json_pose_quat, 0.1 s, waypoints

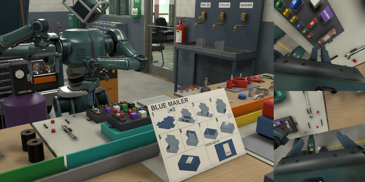R 336 -338 1125, 1 0 -100, -2 -100 0, 110. L 344 -110 933, 0 0 -100, 59 -81 0, 12. Base. Camera 1672 -718 1431, -79 53 -29, 56 83 0
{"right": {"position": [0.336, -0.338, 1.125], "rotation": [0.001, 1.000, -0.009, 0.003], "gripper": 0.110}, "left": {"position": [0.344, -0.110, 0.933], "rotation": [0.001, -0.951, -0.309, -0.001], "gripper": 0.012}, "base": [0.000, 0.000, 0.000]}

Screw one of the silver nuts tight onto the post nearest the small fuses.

{"left": {"position": [0.344, -0.110, 0.932], "rotation": [-0.002, -0.951, -0.309, 0.000], "gripper": 0.007}}
